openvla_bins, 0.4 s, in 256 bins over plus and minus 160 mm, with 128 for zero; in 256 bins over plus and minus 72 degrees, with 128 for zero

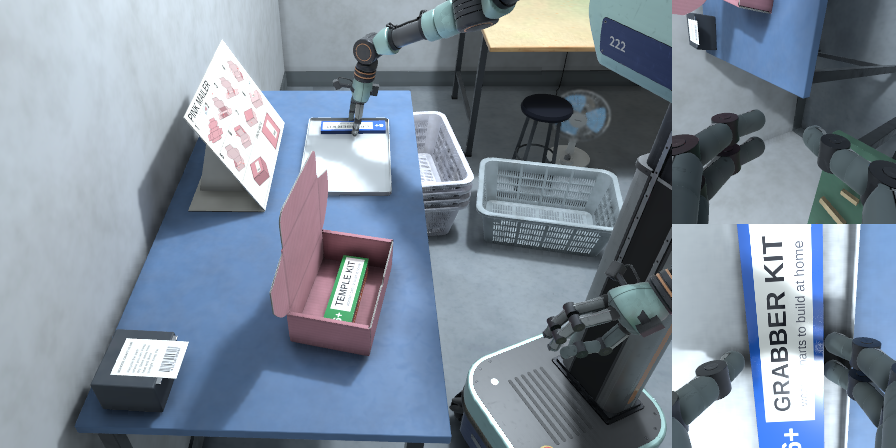R 56 -294 1658, -14 74 65, 2 -66 75, 59, tips 0 -38 145, 12 38 147, -12 38 147. L 339 179 843, -75 53 40, 66 55 51, 28, tips 0 23 146, 12 -22 147, -12 -22 147. Base. Camera 877, -2 -76 -65

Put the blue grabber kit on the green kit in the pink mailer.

128 128 128 128 128 128 103 128 133 128 128 123 128 128 124 127 128 128 128 128 128 128 56 128 128 128 128 128 128 128 128 128 128 128 128
